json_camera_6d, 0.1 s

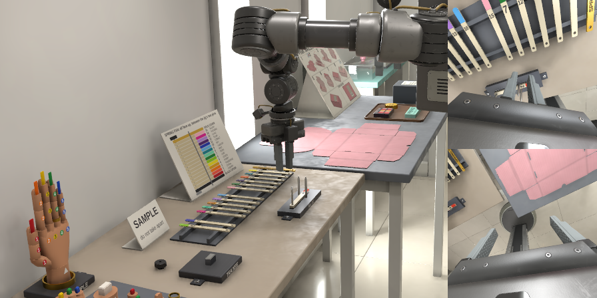R 476 -234 2052, 5 96 27, 61 -25 75, 110. L 162 44 1899, 6 96 27, 84 -19 50, 21. Camera 665, -6 -96 -28
{"right": {"position": [0.476, -0.234, 2.052], "rotation": [-0.789, -0.128, 0.601, 0.612, -0.249, 0.750], "gripper": 0.110}, "left": {"position": [0.162, 0.044, 1.899], "rotation": [-0.535, -0.195, 0.822, 0.843, -0.193, 0.503], "gripper": 0.021}}

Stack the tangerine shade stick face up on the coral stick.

{"right": {"position": [0.476, -0.234, 2.051], "rotation": [-0.788, -0.128, 0.602, 0.613, -0.250, 0.749], "gripper": 0.110}, "left": {"position": [0.159, 0.050, 1.955], "rotation": [-0.792, -0.124, 0.599, 0.609, -0.247, 0.754], "gripper": 0.021}}
